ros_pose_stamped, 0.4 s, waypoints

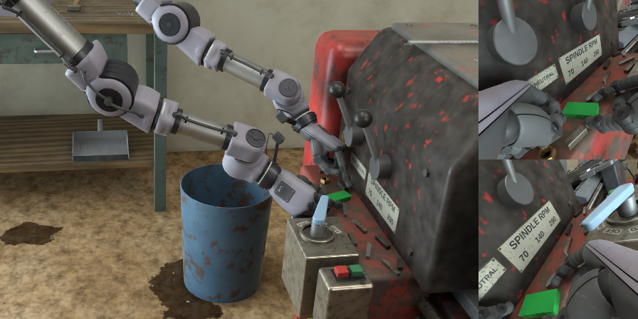R 714 -43 8, 72 53 -45, 53 -84 -12, 24, tips 15 19 124, 23 73 126, 5 44 74, -11 40 66, -27 38 60. L 703 33 15, 7 -38 -92, -96 22 -16, 0, tips 32 -78 95, 26 -107 124, 5 -40 64, -11 -37 59, -27 -36 55. Base. Camera 652 -1373 744, -10 89 -44, 99 14 6
right_pose: {position: {x: 0.7135, y: -0.0426, z: 0.0080}, orientation: {x: -0.825, y: -0.207, z: -0.487, w: 0.197}}
right_gripper: {position: 0.0240}
right_thumb: {thumb_x: 0.0151, thumb_y: 0.0195, thumb_z: 0.1242}
right_index: {index_x: 0.0228, index_y: 0.0732, index_z: 0.1257}
right_middle: {middle_x: 0.0050, middle_y: 0.0438, middle_z: 0.0743}
right_ring: {ring_x: -0.0113, ring_y: 0.0399, ring_z: 0.0661}
right_little: {little_x: -0.0270, little_y: 0.0375, little_z: 0.0598}
left_pose: {position: {x: 0.7026, y: 0.0328, z: 0.0149}, orientation: {x: 0.600, y: -0.776, z: 0.174, w: 0.088}}
left_gripper: {position: 0.0000}
left_thumb: {thumb_x: 0.0323, thumb_y: -0.0784, thumb_z: 0.0949}
left_index: {index_x: 0.0261, index_y: -0.1070, index_z: 0.1238}
left_middle: {middle_x: 0.0050, middle_y: -0.0403, middle_z: 0.0639}
left_ring: {ring_x: -0.0112, ring_y: -0.0374, ring_z: 0.0589}
left_little: {little_x: -0.0269, little_y: -0.0363, little_z: 0.0546}
base: {forward: 0.0000, left: 0.0000, turn_left: 0.000}

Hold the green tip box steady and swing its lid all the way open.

right_pose: {position: {x: 0.7125, y: -0.0429, z: 0.0077}, orientation: {x: -0.826, y: -0.207, z: -0.486, w: 0.197}}
right_gripper: {position: 0.0202}
right_thumb: {thumb_x: 0.0154, thumb_y: 0.0230, thumb_z: 0.1243}
right_index: {index_x: 0.0228, index_y: 0.0692, index_z: 0.1257}
right_middle: {middle_x: 0.0050, middle_y: 0.0438, middle_z: 0.0736}
right_ring: {ring_x: -0.0113, ring_y: 0.0399, ring_z: 0.0664}
right_little: {little_x: -0.0270, little_y: 0.0375, little_z: 0.0601}
left_pose: {position: {x: 0.7012, y: 0.0287, z: 0.0077}, orientation: {x: 0.624, y: -0.758, z: 0.175, w: 0.070}}
left_thumb: {thumb_x: 0.0323, thumb_y: -0.0785, thumb_z: 0.0949}
left_index: {index_x: 0.0265, index_y: -0.1110, index_z: 0.1216}
left_middle: {middle_x: 0.0050, middle_y: -0.0405, middle_z: 0.0638}
left_ring: {ring_x: -0.0110, ring_y: -0.0374, ring_z: 0.0588}
left_little: {little_x: -0.0266, little_y: -0.0364, little_z: 0.0545}
base: {forward: 0.0002, left: -0.0001, turn_left: 0.000}
